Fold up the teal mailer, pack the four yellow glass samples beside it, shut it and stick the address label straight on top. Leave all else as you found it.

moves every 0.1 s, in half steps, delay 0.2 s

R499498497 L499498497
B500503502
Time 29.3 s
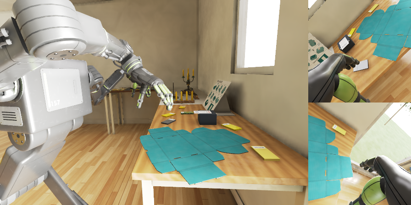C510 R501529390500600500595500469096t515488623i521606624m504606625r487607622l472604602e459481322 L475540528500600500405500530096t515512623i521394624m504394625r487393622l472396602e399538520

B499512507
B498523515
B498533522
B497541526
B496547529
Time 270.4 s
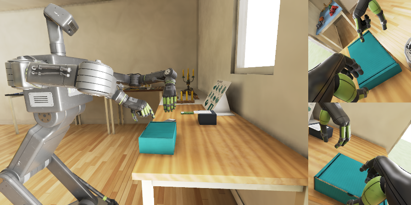C510 R488555448532591526595471484048t515504624i515591626m506543575r490540566l479539560e460503366 L519554476500600500519500598031t515476624i521430625m504430625r487429621l473427609e465514541

R510490506491498464500t500511500i500489500
R512490507492496463500t500509500i500488500
R512492507492496463500t500499500i500494500m500501499e499540513
R510492506494498464500t501507499i501490499m500501498r500500499l500500499e494554506
R510492503495498469500t500502500i500495500m500501500r500501500l500501500e491550499
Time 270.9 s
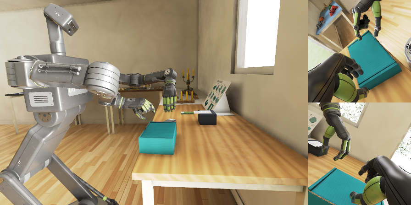C510 R493552450561577520579440491023t515521624i515576625m506543575r490540566l479539559e462507373 L519554476500600500518500598031t515476624i521430625m504430625r487429621l473427609e465514541

R504496500497498482500r500500501l500500501e494528499
Rt500508499i500492499m500499500r500500499l501500500
Rt499499500i499500500r500499500l500499500 L498496499
R498498499t500499500m500499500
Rm500500501r500500501 B500501500
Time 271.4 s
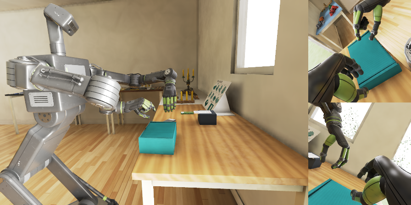C510 R496551451574565519567426494013t515527624i516567625m506543574r490540566l479539560e461514373 L519554476500600500519500598031t515476624i521430625m504430625r487429621l473427609e465514541

Ri500501500 B502507500
Rl500501500 B505516500
B508525501
B511535501
B514543501
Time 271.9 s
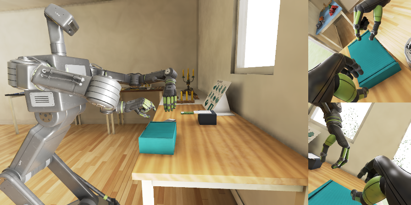C510 R497551454574565519567426494017t515524624i515570625m506543574r490540566l478539560e464514379 L520553479500600500519500598031t515476624i521430625m504430625r487429621l473427609e468514547

B516549501
B517553502
B517556502
B518558502
B518557501
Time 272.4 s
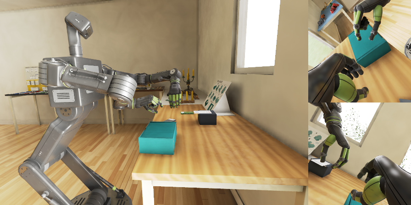C510 R509551481573565519567426495017t515524624i515570625m506543575r490540566l478539560e476514406 L532554506500600500518500598031t515476624i521430625m504430625r487429621l473427609e479514574

B517555501
B516552502
B515547502
B513540501
B510531500
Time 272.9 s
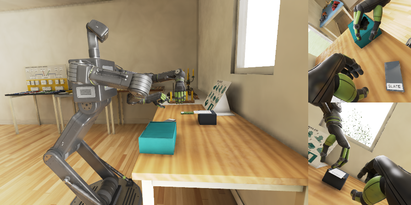C510 R521551511573565520567426495017t515524624i515570625m506543575r490540566l478539560e488514435 L544554537500600500517500599031t515476624i521430625m504430625r487429621l473427609e491514603

B507522500
B504513501
hold
hold
hold
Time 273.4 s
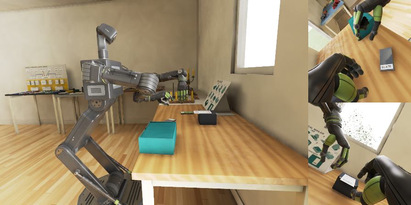C510 R527551524573565520567426495017t515524624i515570625m506543575r490540566l478539560e493514445 L549554550500600500517500599031t515476624i521430625m504430625r487429621l473427609e495514613

hold
hold
hold
hold
hold
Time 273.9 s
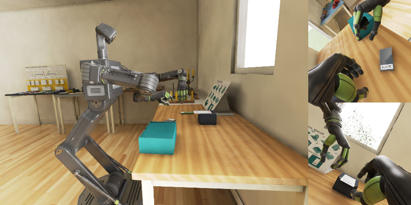C510 R527551524573565520567426495017t515524624i515570625m506543575r490540566l478539560e493514445 L549554549500600500517500599031t515476624i521430625m504430625r487429621l473427609e495514613

R532522494497500489500e490530489
R569548490495498478500
R583558487494498475500
R583554487495498474500e484550504
R582554489495498474500e475568506
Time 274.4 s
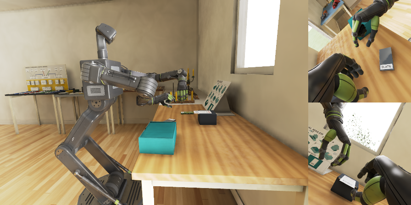C510 R537557522579558518559420498017t515524624i515570625m506543575r490540566l478539560e491520445 L549554549500600500517500599031t515476624i521430625m504430625r487429621l473427609e495514613

R574552489495498474500e474566512
R545532492e485540514
hold
R499498497501500498500
hold
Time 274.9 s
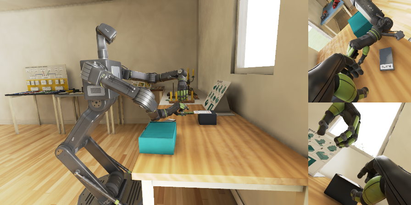C510 R555569520589543517543410502017t515524624i515570625m506543575r490540566l478539560e486533447 L549554549500600500517500599031t515476624i521430625m504430625r487429621l473427609e495514613

hold
L470496522
L444496546
L434494556
L433494553
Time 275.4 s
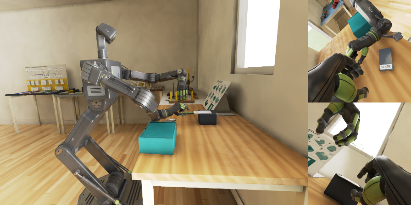C510 R555569520589543517543410502017t515524624i515570625m506543575r490540566l478539560e486533447 L545553553500600500517500599031t515476624i521430625m504430625r487429621l473427609e490515620

L434496551
L434496551
L437494551
L441494548
L462496528
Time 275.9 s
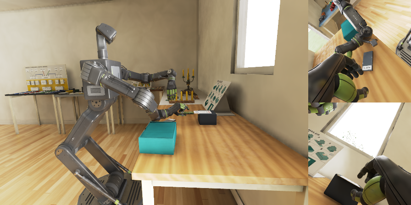C510 R555569520589543517543410502017t515524624i515570625m506543575r490540566l478539560e486533447 L528553568501600500517500599031t515476624i521430625m504430625r487429621l473427609e473513637

L486498508
hold
hold
hold
hold
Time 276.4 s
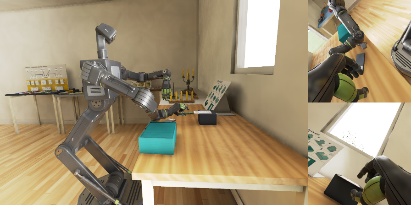C510 R555569520589543517543410502017t515524624i515570625m506543575r490540566l478539560e486533447 L521552574500600500517500599031t515476624i521430625m504430625r487429621l473427609e469512640

hold
hold
L498496499
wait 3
R541502506
R579508513
